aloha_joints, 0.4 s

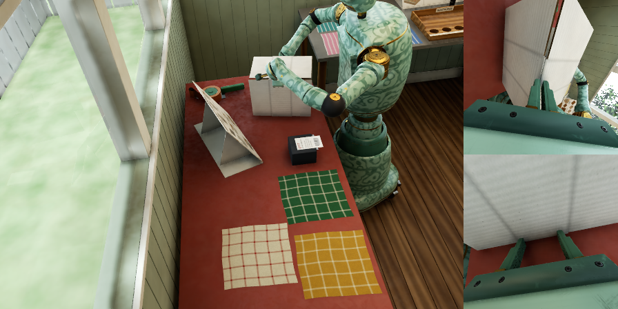R joints 44 63 -69 111 116 -37 -55, 408 -151 18, 16 80 -58, 98 -18 1, 64. L joints 97 51 -79 105 148 -79 63, 457 100 272, -13 -71 -69, -12 -68 72, 5. Torso joints 294. Base. Camera 606 1687 1353, 6 -72 -70, -99 3 -11
[1.688, 0.883, -1.381, 1.838, 2.577, -1.382, 1.095, 0.04, 0.768, 1.093, -1.201, 1.944, 2.032, -0.641, -0.965, 0.58, 0.294, 0.000, 0.000, 0.000]

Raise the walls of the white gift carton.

[1.731, 0.812, -1.415, 1.857, 2.508, -1.369, 1.186, 0.07, 0.772, 1.081, -1.207, 1.942, 2.019, -0.637, -0.952, 0.58, 0.293, 0.000, 0.000, 0.000]
